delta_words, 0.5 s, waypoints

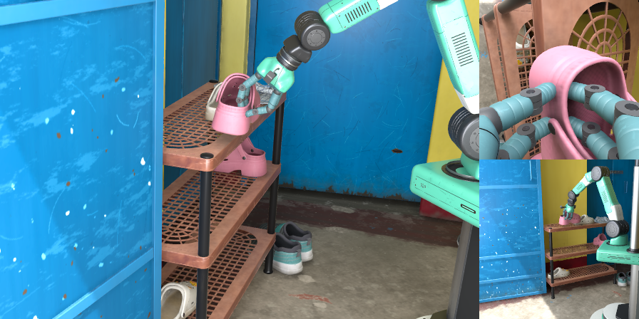R 45 448 1631, -55 82 16, -78 -57 25, 5, tips 19 -9 146, 18 12 147, -18 11 146, -18 -12 146. Camera 1231, 2 34 94, 100 -5 0

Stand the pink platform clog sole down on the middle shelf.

R right 110 down 70 away 10 tipnear 1 ccw 6 tipright 2 close 5t500511495i500480491m500482491r500520491
